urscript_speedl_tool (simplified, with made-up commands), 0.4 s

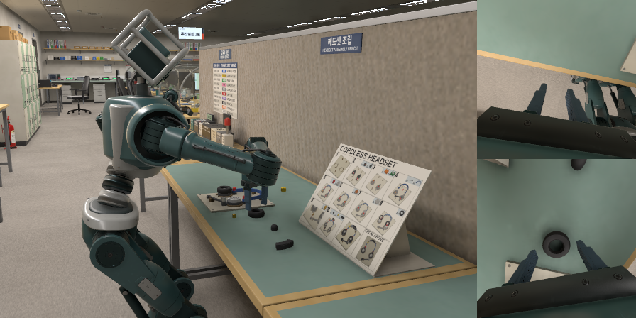R 65 474 1479, 0 100 0, -67 0 -74, 76. L -290 335 1926, 0 100 0, 31 0 -95, 37. Base. Camera 517, 0 21 98, 100 0 0

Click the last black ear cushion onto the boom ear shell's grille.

right: speedl(in_tool([0.000, 0.000, 0.033, 0.00, 0.00, 0.00]), a=5)
right: rq_move(78)
left: speedl(in_tool([0.000, 0.000, 0.000, 0.00, 0.00, 0.00]), a=5)
left: rq_move(168)
set_base([0.000, 0.000, 0.000])
